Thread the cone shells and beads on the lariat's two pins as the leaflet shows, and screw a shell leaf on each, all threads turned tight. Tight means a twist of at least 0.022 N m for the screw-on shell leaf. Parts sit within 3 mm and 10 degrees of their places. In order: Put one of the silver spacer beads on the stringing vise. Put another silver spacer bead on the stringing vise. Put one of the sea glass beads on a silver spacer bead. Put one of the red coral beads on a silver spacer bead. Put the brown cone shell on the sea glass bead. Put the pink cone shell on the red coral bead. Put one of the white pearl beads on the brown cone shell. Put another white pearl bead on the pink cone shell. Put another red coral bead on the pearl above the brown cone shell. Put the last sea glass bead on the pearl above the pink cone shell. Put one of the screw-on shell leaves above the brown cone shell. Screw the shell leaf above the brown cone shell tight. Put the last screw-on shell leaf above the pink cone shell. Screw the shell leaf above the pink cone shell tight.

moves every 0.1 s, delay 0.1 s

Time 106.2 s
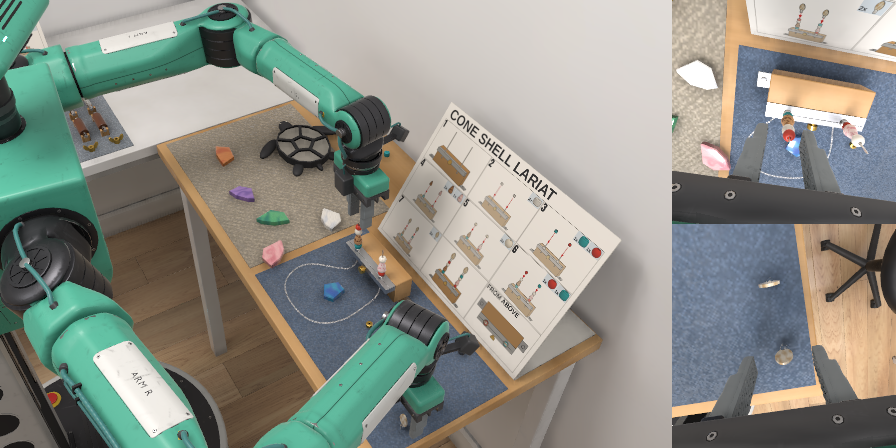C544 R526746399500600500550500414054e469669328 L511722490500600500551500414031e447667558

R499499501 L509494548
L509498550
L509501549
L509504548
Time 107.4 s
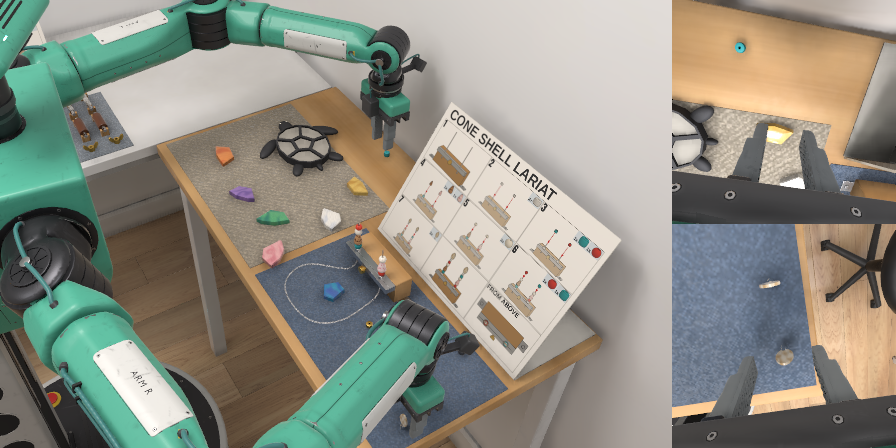C544 R526746399500600499550500414054e469669328 L525728553500600500551500414031e435672579

L507526539
L505529532
L503529523
L502526514
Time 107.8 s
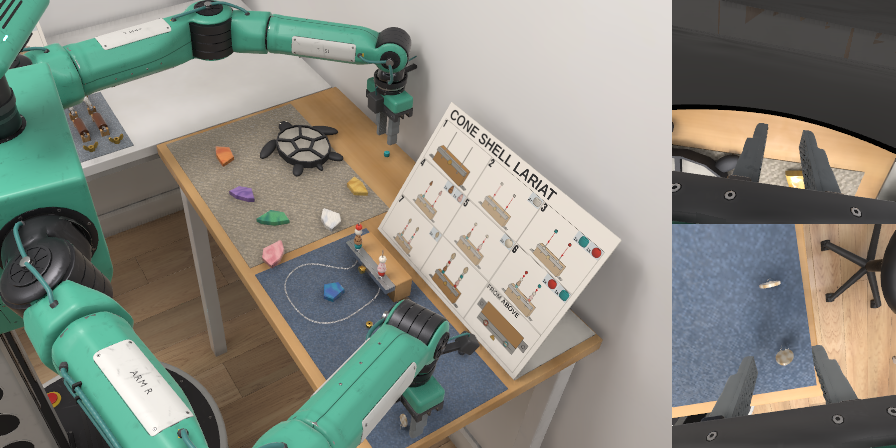C544 R526746399500600499550500414054e469669328 L528739570499600499551500414031e436678579

L501521507
L499514502
L498508501
hold
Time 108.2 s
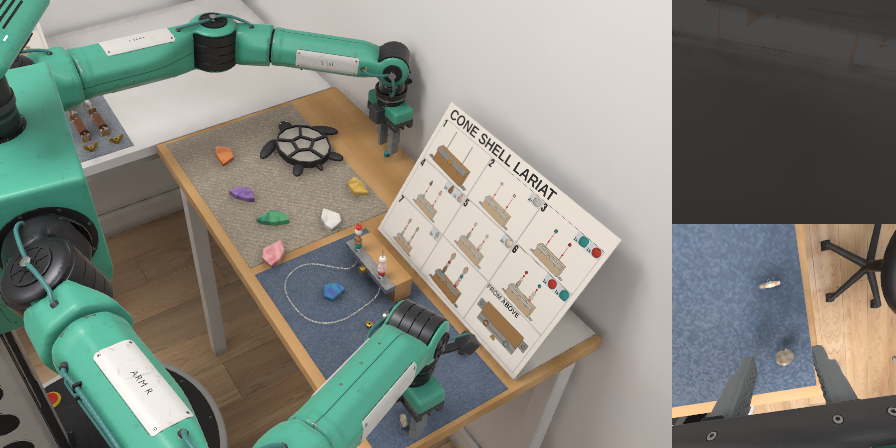C544 R526746399500600499550500414054e469669328 L529749574500600500551500414031e437683577

hold
hold
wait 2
L499501500
L499503499
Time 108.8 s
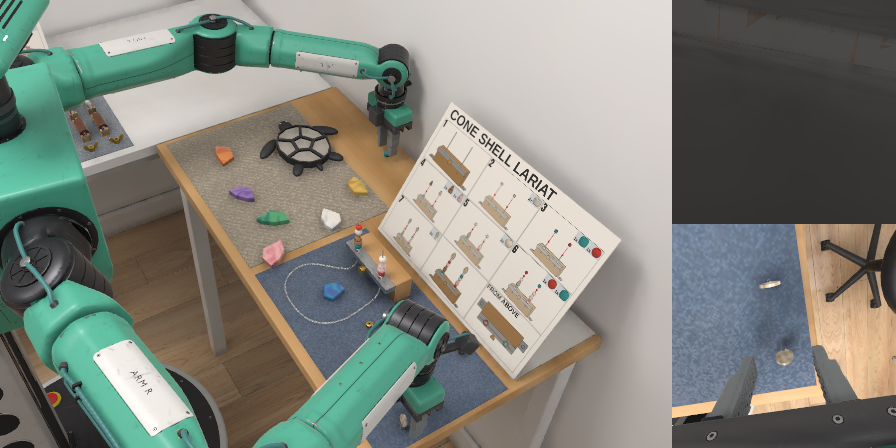C544 R526746399500600499550500414054e469669328 L529750574500600500551500414031e437683577

L498504499
L498504500
L498504501
L498504500
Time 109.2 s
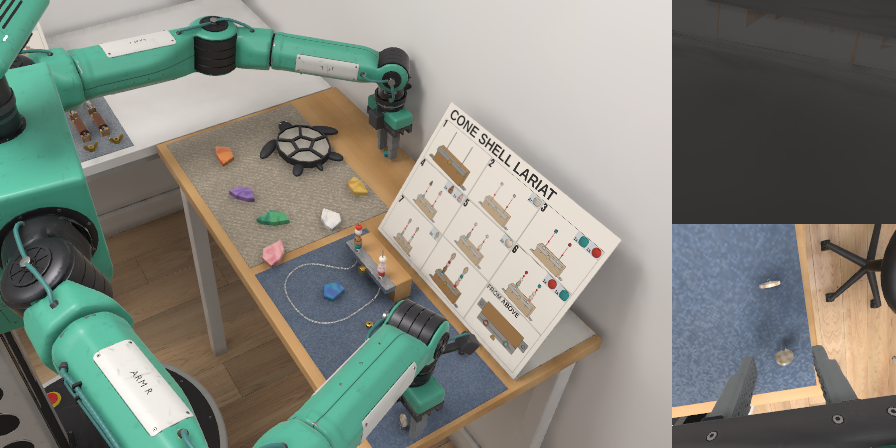C544 R526746399500600499550500414054e469669328 L530752574500600500551500414031e437684577

L499504500
L499503500
L498503500
L498504500
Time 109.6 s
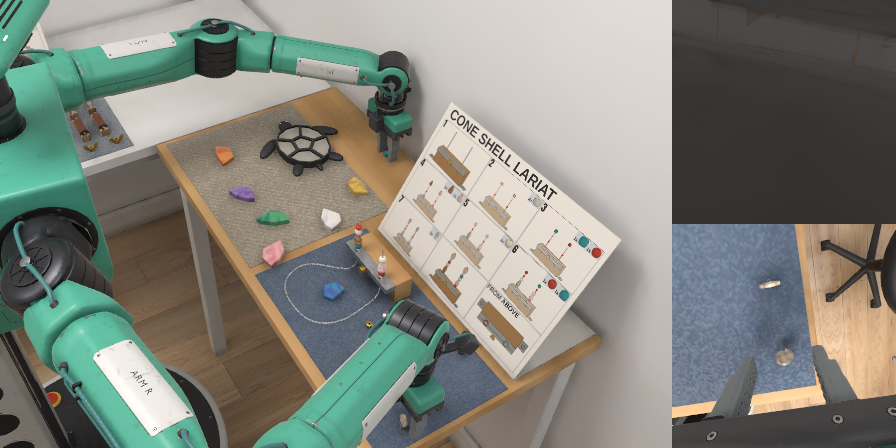C544 R526746399500600499550500414054e469669328 L530754574500600500551500414031e437686576

L499504501
L498499500
hold
L499499501
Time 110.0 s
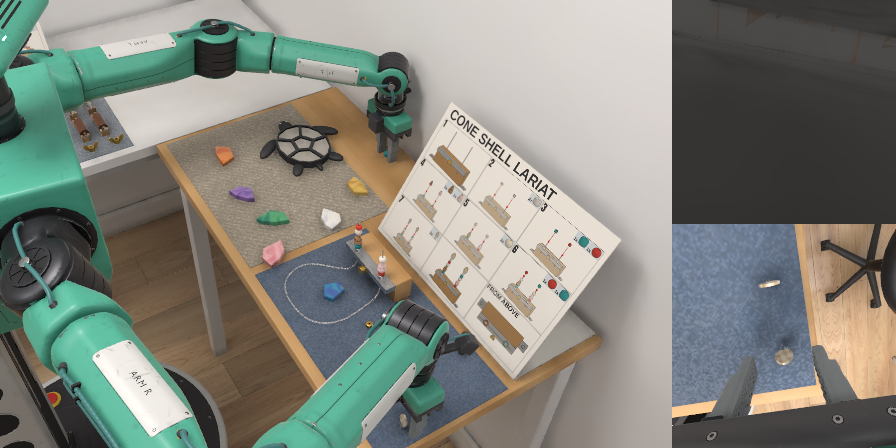C544 R526746399500600499550500414054e469669328 L529754573500600500551500414031e437686576

hold
hold
hold
L499499500500500500468
hold
